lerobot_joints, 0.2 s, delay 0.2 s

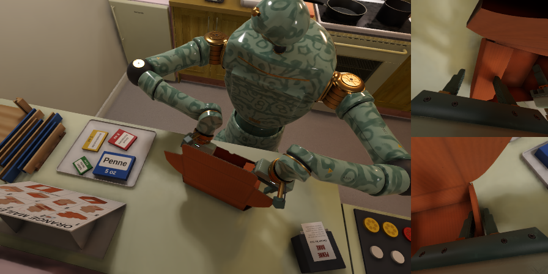R joints 114 34 -101 126 81 -104 127, 572 -115 25, 59 -4 -80, 2 -100 6, 20. L joints 111 42 -81 113 127 -101 105, 532 118 70, 1 -26 -97, 5 -96 26, 64. Torso joints 97. Base. Camera 852 74 711, -52 -25 -82, -48 88 4
{"right_j1.pos": 114.3, "right_j2.pos": 34.3, "right_j3.pos": -100.8, "right_j4.pos": 126.3, "right_j5.pos": 81.5, "right_j6.pos": -104.4, "right_j7.pos": 126.6, "right_grip.pos": 18, "left_j1.pos": 110.5, "left_j2.pos": 42.2, "left_j3.pos": -80.7, "left_j4.pos": 112.5, "left_j5.pos": 127.2, "left_j6.pos": -100.5, "left_j7.pos": 104.6, "left_grip.pos": 58, "t1.pos": 97.0, "forward.pos": 0.0, "left.pos": 0.0, "turn_left.pos": 0.0}

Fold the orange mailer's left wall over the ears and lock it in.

{"right_j1.pos": 112.5, "right_j2.pos": 34.3, "right_j3.pos": -101.7, "right_j4.pos": 125.8, "right_j5.pos": 77.5, "right_j6.pos": -103.9, "right_j7.pos": 126.8, "right_grip.pos": 18, "left_j1.pos": 112.2, "left_j2.pos": 37.8, "left_j3.pos": -82.4, "left_j4.pos": 111.5, "left_j5.pos": 124.8, "left_j6.pos": -101.0, "left_j7.pos": 107.9, "left_grip.pos": 43, "t1.pos": 95.9, "forward.pos": 0.0, "left.pos": 0.1, "turn_left.pos": 0.0}
